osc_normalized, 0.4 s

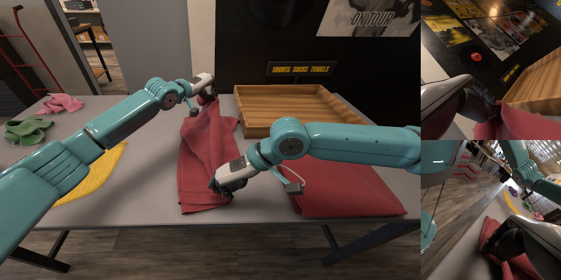R 415 -48 865, -1 0 -100, 2 100 0, 0, tips 4 49 120, 20 39 121, 4 65 124. L 741 -11 986, 49 -40 -77, -61 48 -63, 0, tips 13 -39 124, 21 -52 126, 4 -54 126. Base. Head 0 43. Camera 189 0 1277, 73 0 -68, 0 -100 0

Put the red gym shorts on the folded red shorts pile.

[0.000, 0.000, 0.000, 0.000, 0.000, 0.000, 0.99, 0.000, 0.000, 0.000, 0.000, 0.000, 0.000, 0.000, 0.000, 0.000, 0.062, -0.279, -0.268, -0.051, -0.065, 0.029, 1.00, 0.000, 0.000, 0.000, 0.000, 0.000, 0.000, 0.000, 0.000, 0.000, 0.000, 0.000, 0.000, 0.000, 0.000]
